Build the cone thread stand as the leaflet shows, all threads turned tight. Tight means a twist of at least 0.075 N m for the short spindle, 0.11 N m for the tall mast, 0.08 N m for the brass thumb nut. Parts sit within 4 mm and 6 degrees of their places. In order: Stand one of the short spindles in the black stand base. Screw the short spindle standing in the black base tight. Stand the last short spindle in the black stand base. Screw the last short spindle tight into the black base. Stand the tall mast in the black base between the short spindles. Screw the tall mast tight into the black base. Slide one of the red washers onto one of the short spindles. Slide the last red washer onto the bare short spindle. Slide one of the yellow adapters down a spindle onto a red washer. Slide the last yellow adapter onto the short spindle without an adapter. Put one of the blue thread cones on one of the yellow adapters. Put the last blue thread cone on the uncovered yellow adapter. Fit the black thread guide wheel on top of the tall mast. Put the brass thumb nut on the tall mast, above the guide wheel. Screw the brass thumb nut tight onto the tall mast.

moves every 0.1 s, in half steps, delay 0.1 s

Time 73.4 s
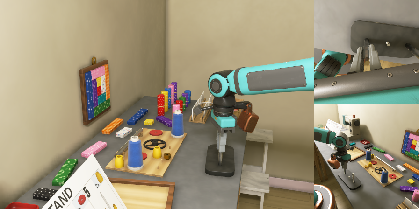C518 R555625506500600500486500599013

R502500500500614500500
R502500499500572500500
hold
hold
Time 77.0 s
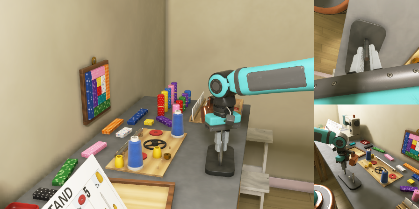C518 R555625506500600500402500481013

R500498500500634500500
R500498500500636500500
R500498500500634500500
R500498500500634500500
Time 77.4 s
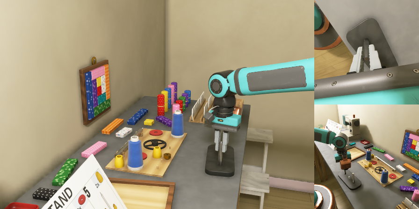C518 R555625506500600500419500558013

R500498500500634500500
R500498500500636500500
R500498500500632500500
R500498500500618500500
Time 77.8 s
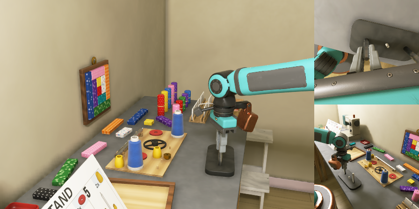C518 R556625506500600500486500599013

R500498500500598500500
R502498500500576500500
R502498499500558500500
R502498499501536502500
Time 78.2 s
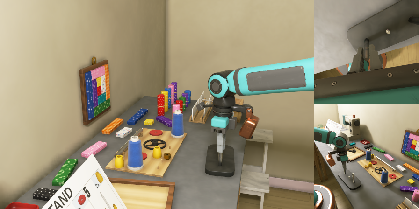C518 R555625506500600500542500591013

hold
hold
R502498499500502500500
hold
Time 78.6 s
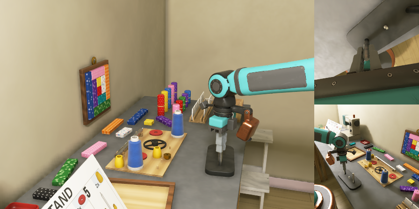C518 R555625506500600500560500580013

R502498499500502500521
hold
hold
hold
R502494499
